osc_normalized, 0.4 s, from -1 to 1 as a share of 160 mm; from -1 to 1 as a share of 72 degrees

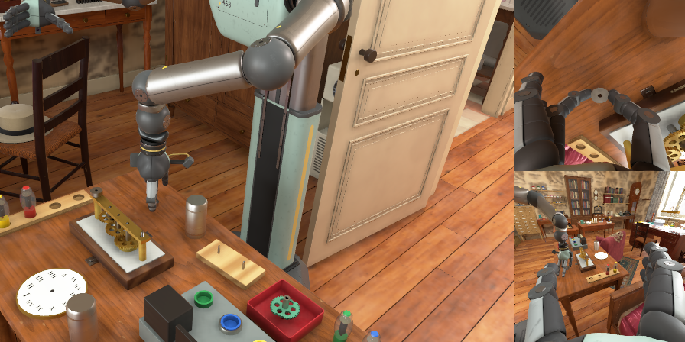R 536 -347 358, 41 91 -7, 91 -40 8, 126, tips 0 -75 145, 23 74 147, 0 74 147, -23 74 147. L 492 109 40, 0 -1 -100, 65 76 -1, 21, tips 0 21 145, 23 -86 141, 0 -18 146, -23 -89 140. Base. Camera 1090 978 791, -64 -57 -52, -71 70 10

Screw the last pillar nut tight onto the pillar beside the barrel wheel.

[0.000, 0.000, 0.000, 0.000, 0.000, 0.000, -1.00, 0.000, 0.000, 0.000, 0.000, 0.000, 0.000, 0.000, 0.000, 0.000, 0.000, 0.000, 0.000, -0.003, 0.001, 0.009, 0.000, 0.000, 0.000, 0.90, 0.000, 0.000, 0.000, 0.000, 0.024, 0.009, 0.000, 0.000, 0.000, 0.000, 0.047, 0.025, 0.000, 0.000, 0.000]
